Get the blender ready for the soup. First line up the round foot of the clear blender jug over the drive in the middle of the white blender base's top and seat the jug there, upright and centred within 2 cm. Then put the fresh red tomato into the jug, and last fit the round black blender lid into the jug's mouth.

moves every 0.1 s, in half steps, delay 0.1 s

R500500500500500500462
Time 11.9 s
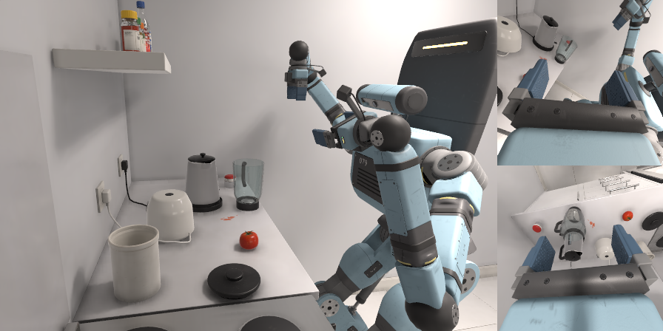C515 R548520580500600500521500402094e574495674 L553529453459507591583461540094e603620400

R497504500499506499500
R496510499496512499500
R491518497494520497500
R487524499494530497500
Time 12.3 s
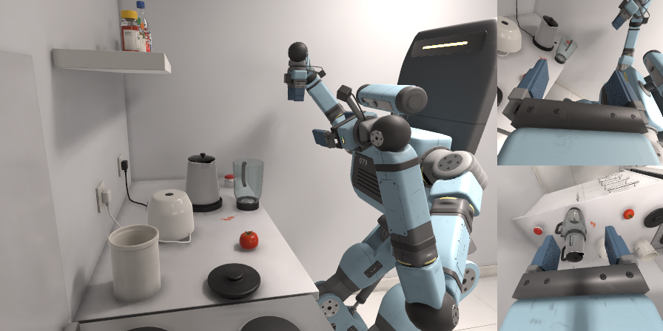C515 R548522580501600497512497401056e574496675 L553529453459507591583461540094e603620400

R484528499491534497500e504506510
R486528498490534496500e499514513
R486528498490534496500e486526514
R484528496491534497500e485526513
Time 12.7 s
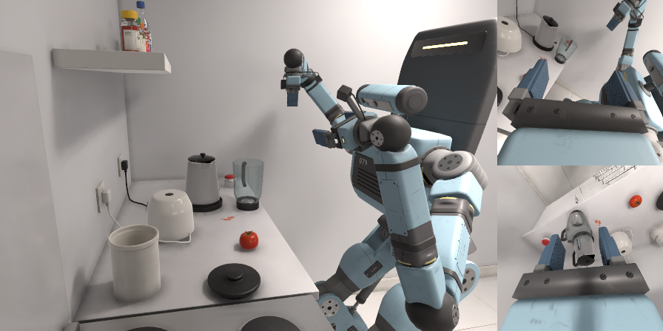C515 R544528579502599490485491402056e573500678 L554529453459507591583461540094e603620400

R483528498491534497500e493516513
R486528498491534497500e502510513
R486528498491534497500e505510513
R486528498490534496500e498518514
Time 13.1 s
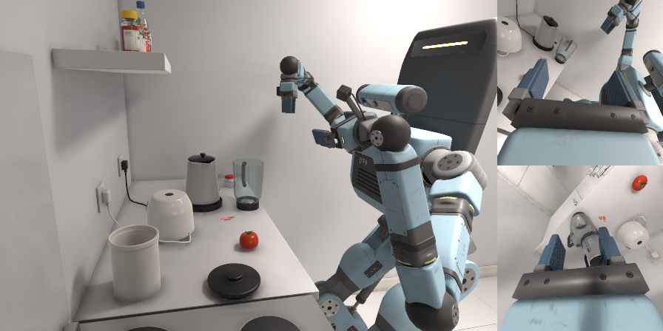C515 R541534579501599483460485410056e572503680 L554529453459507591583461540094e603620400

R483528498490534496500e488528516
R483528498491534497500e489526514
R484528499491534497500e497518511
R486526498491534497500e503510511
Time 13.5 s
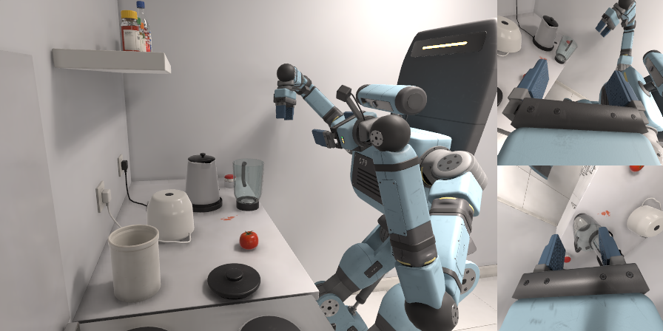C515 R537541578498597476437481425056e571508683 L553529453459507591583461540094e603620400

R486526498491534497500e503508511
R483528498490534496500e503508508
R483528498490534496500e503508508
R484528499491534497500e499514510
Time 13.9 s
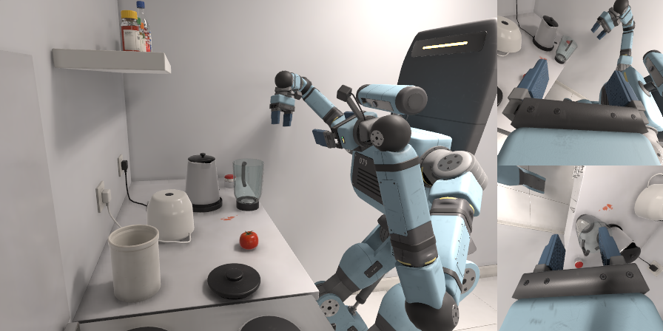C515 R534547578494595470419478446056e571509685 L553529453459507591583461540094e603620400

R484528499491534497500e490524510
R483528498491534497500e490522510
R482528499491534497500
R484528499490534496500
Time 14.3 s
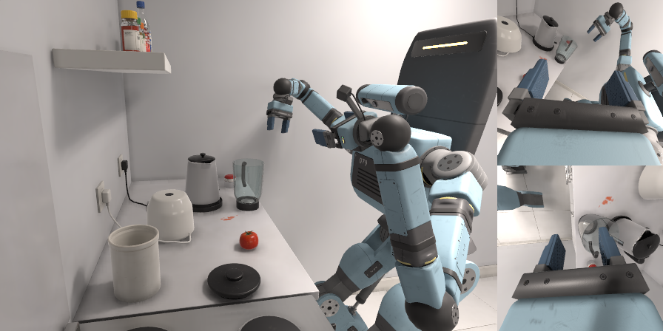C515 R530553577488593467407477471056e570513687 L553529453459507591583461540094e603620400

R484526499490534496500
R484526499491534497500
R484528499491534497500
R482528499491534497500e492514503
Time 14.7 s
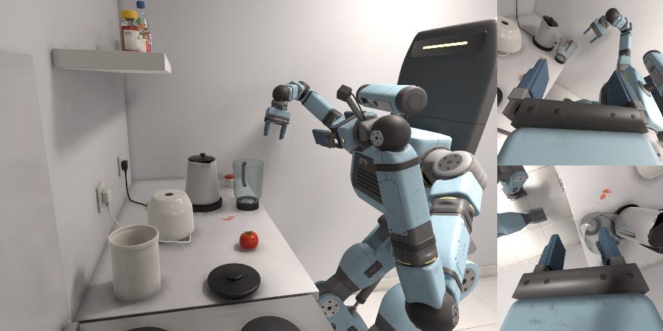C515 R526559577481591464402479498056e570515687 L553529453459507591583461540094e603620400

R482528499491536497500e489516503
R483528500491536497500
R484528499490534496500
R484528499490534496500
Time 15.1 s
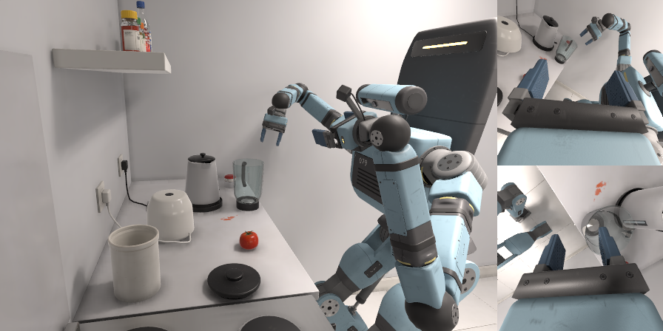C515 R522566577474590464405482526056e568517688 L553529453459507591583461540094e603620400

R483528500491534497500e487516499
R483528500491534497500e484518499
R483528500491534497500
R484526499491534497500
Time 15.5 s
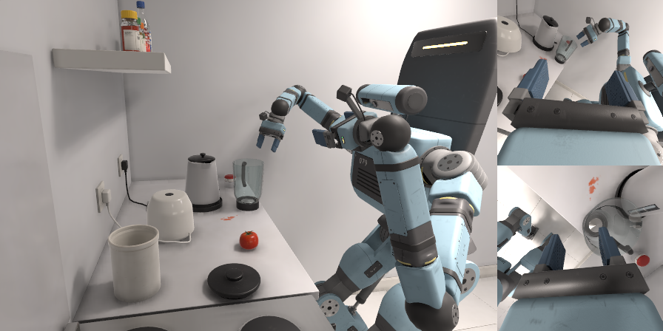C515 R519572577466588466415487551056e565519687 L553529453459507591583461540094e603620400

R484526499491534497500
R484526502493532496500e483520498
R486524500493528496500e482524499
R487520502494522497500
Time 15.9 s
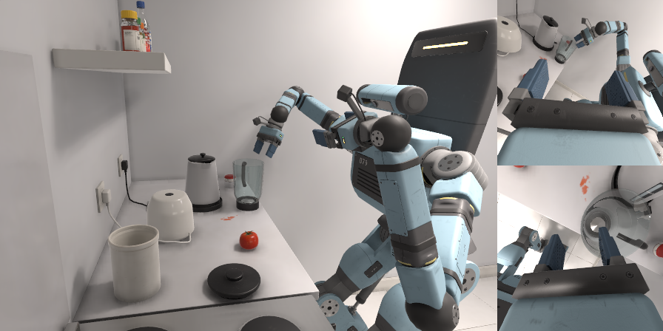C515 R515578577461587470429493570056e562522686 L553529453459507591583461540094e603620400

R494510500496514499500
hold
R500500500
hold
hold
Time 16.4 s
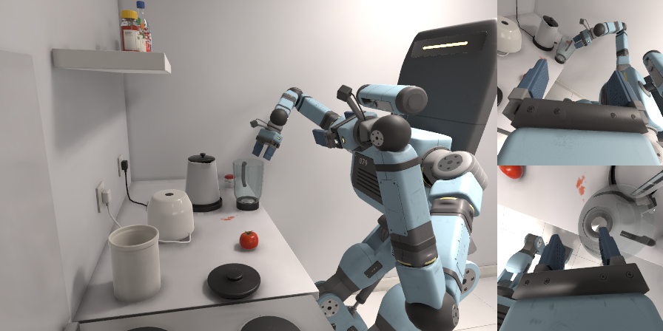C515 R515579577460587470434495575056e561523685 L553529453459507591583461540094e603620400

R497518497
R491544492
R487562490
R484566490e467532488
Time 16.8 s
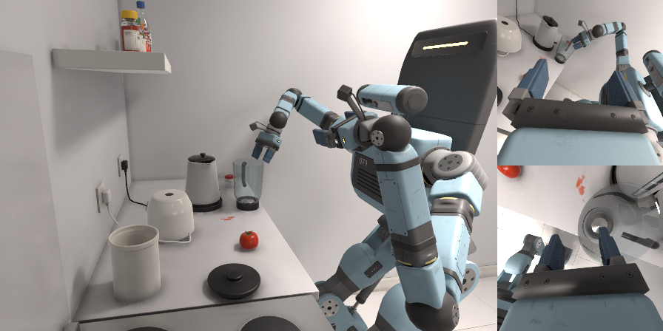C515 R513585576460587471434494575056e557525683 L554529453459507591583461540094e603620400

R488556492e470538491
R491542495
R496524496
hold
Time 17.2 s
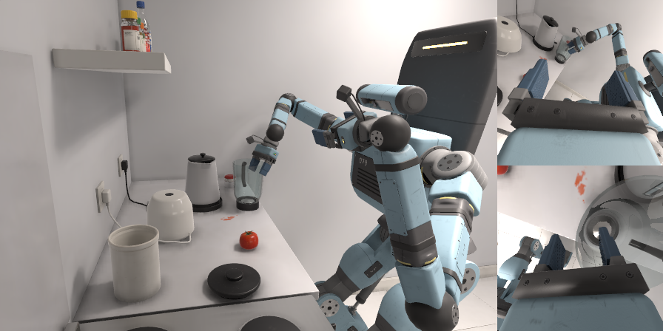C515 R511597574460587471434495575056e552531682 L553529453459507591583461540094e603620400

R500502500
R500500500
R500500500500500500460
R500500500500500500460
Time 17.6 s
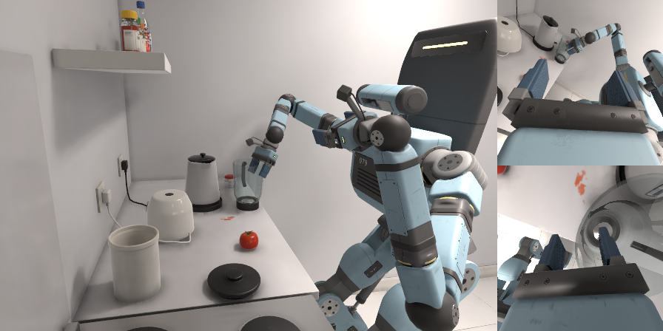C515 R511597574460587470434495575056e552531682 L553529453459507591583461540094e603620400

R500500500500500500460
R500500500500500500460
R500500500500500500473
hold
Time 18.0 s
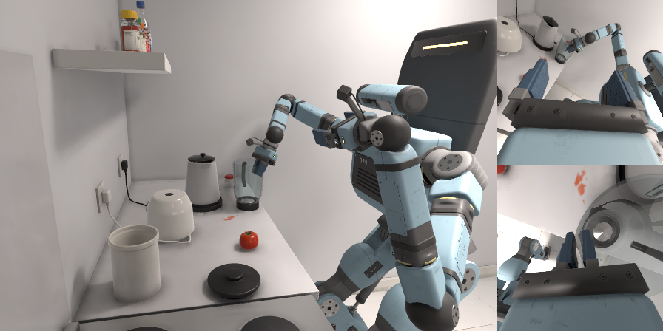C515 R511597574460587470434495575010e552531682 L553529453459507591583461540094e603620400

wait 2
R501498499 L500498500
R501490499e500488500 L500490500e500490500
R500474500e500474500 L500476500e500476500
R500456500e501460499 L503462500e500462500
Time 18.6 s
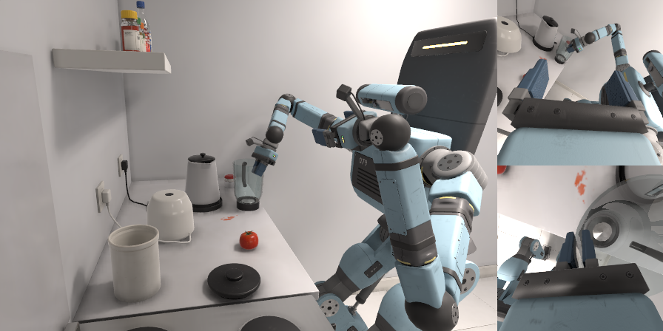C515 R511596574461587469434496575010e552529682 L553527453459507591583461540094e603617400

R501444501e501452499 L503450500e497452497
R503438500504500504500e503448500 L501448499e497450497
R501444501e503450500 L501454499e499454499
R501456501504500504500e501456499 L501462499e501462501
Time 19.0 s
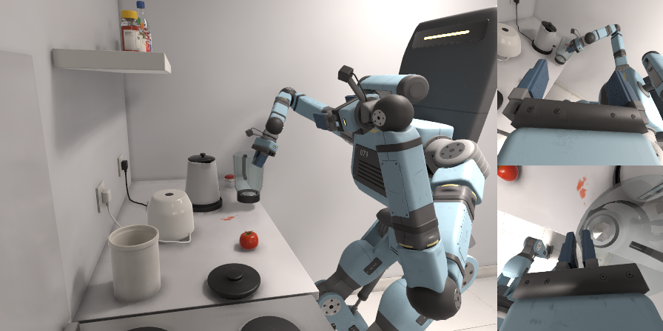C515 R511585574460587470434496575010e553519682 L553516453459507591583461540094e602607399

R501460501e501458499 L501462499e501462501
R500456500e501456499 L501460501e500462500
R500458500e501458499 L501464501e501464501
R503462500e499460499 L503468500e503468503
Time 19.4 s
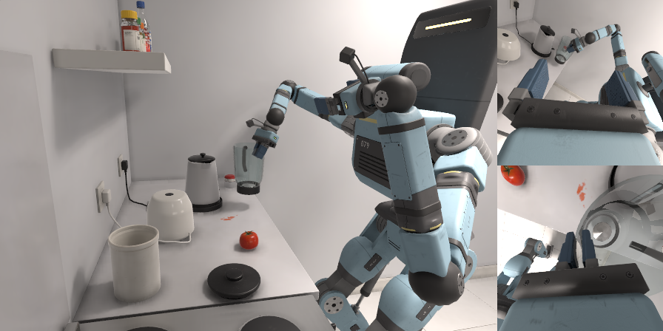C515 R510576574460587470434495575010e553510682 L553507454459507591583461540094e602598399

R503474500e497464497 L501478499e507476504
Re496480496 Le506490503
hold
hold
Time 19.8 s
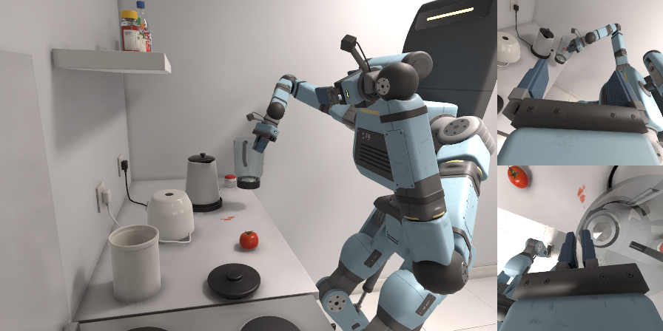C515 R511573574460587470434495575010e552506682 L553504453459507591583461540094e603595400

hold
hold
R500480483
R495466465503502503500e481470465
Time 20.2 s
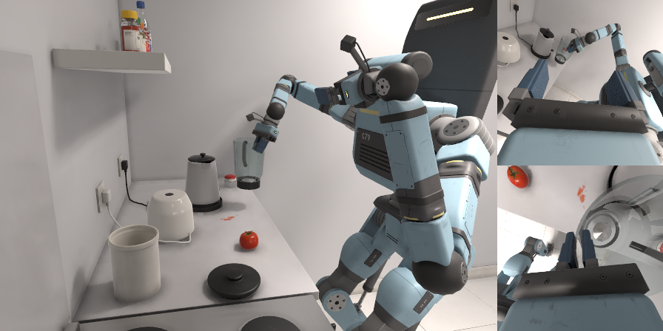C515 R511572574460587470434495575010e551506680 L553504453459507591583461540094e603595400

R489452442504504504500e472458446
R481442427504504504500e467452430
R474440420503504503500e467452422
R468442417502504504500e468456417
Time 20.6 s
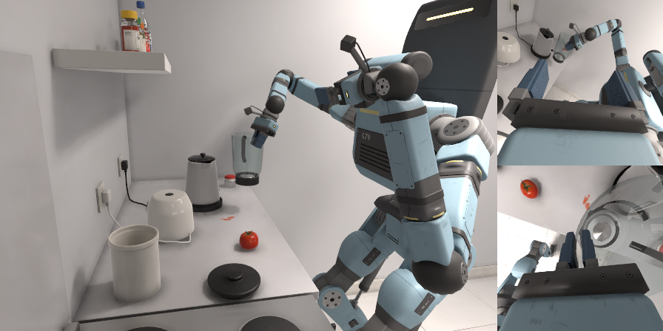C515 R507562560459587472436494577010e544497666 L553504453459507591583461540094e603595400

R461448419502504504500e471464417
R451452421503504503500e472470416
R444458422503504503500e472478416
R437464424502504504500e474486417
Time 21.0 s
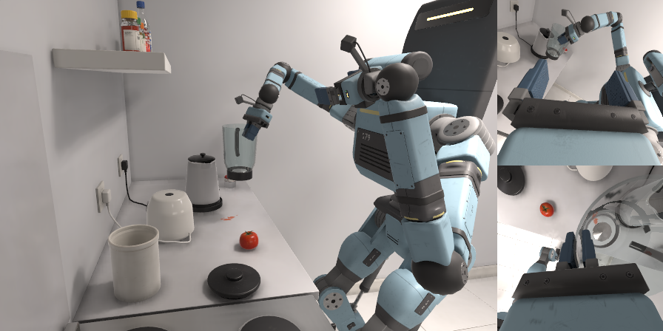C515 R497552542458587473439495579010e538491647 L553504453459507591583461540094e603595400

R429472430502504504500e475494419
R423478435503506503500e477500417
R419484440e475510419
R415492444504504504500e477518420
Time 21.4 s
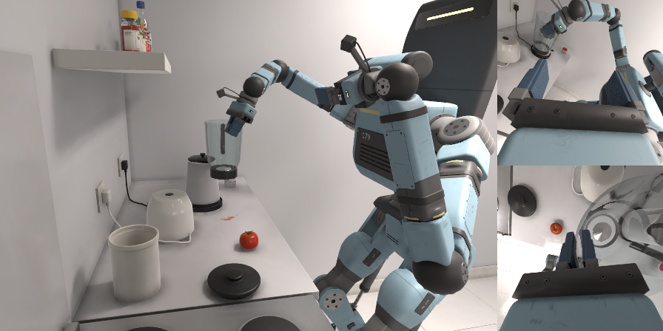C515 R481547526457587474442495581010e531493630 L553504453459507591583461540094e603595400

R410500450503506503500e480524420
R407504456503506503500e480530420
R406508460503506503500e482536420
R406512466503506503500e485540417
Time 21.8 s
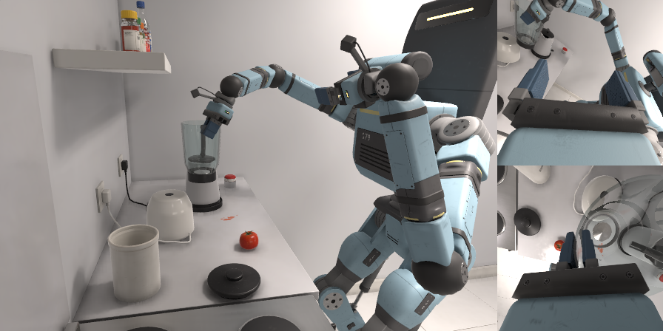C515 R461548514456586476444495583010e527500612 L553504453459507591583461540094e603595400

R414514471503506503500e488544422 L503498500
R423514476e493542427
R439512486503504503500e497534436
R455506493e499528449
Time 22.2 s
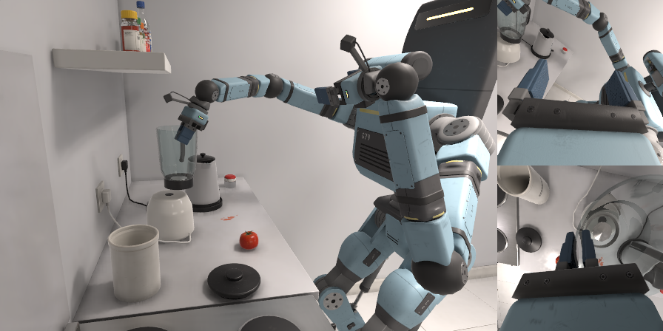C515 R442552507455586477447495585010e524510596 L553504453459507591583461540094e603595400

R476500499e501512470
Re500500489
R502494504
R502492504506502503500
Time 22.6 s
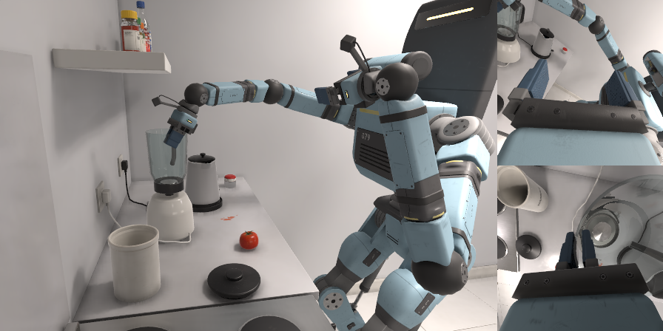C515 R438554506455586477448495585010e524513593 L553504453459507591583461540094e603595400

hold
R501494501
hold
hold
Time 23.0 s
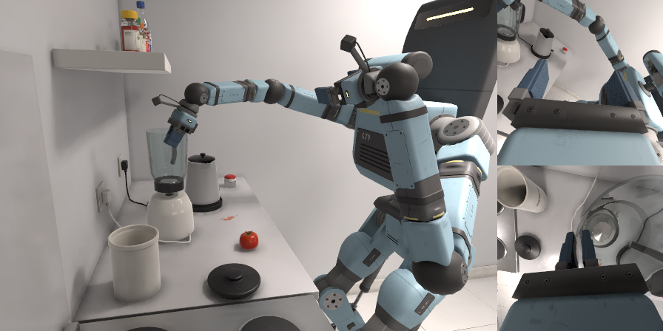C515 R438554506454586478448494586010e525512592 L553504453459507591583461540094e603595400

R503494503
R503492503
R503492503
hold
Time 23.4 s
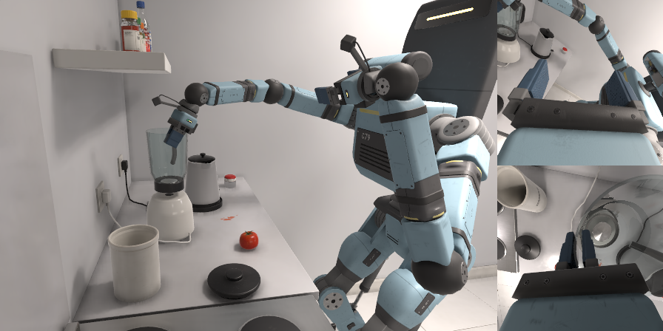C515 R438553507454586478449494586010e525512593 L553504453459507591583461540094e603595400

hold
hold
R503512500
R501530501
R501530501503500500500
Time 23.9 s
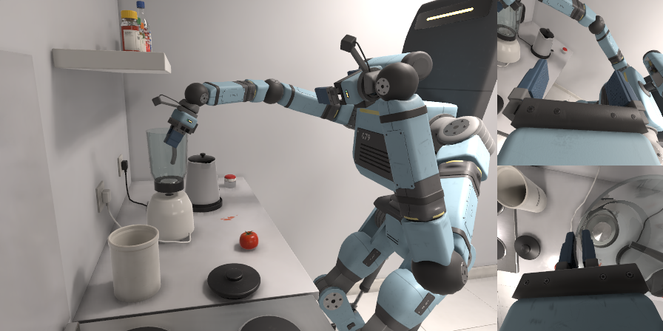C515 R438556507454586478448494585010e524514593 L553504453459507591583461540094e603595400

R500516503
R504504501
hold
hold
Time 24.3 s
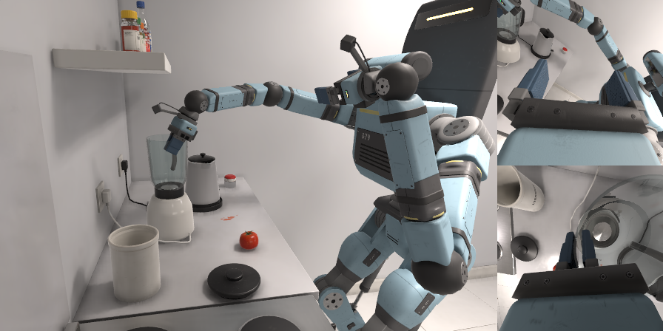C515 R438560507455586479448494585010e524515593 L553504453459507591583461540094e603595400

hold
R500502500499500499540
R500502500500500500540
R500502500500500500540
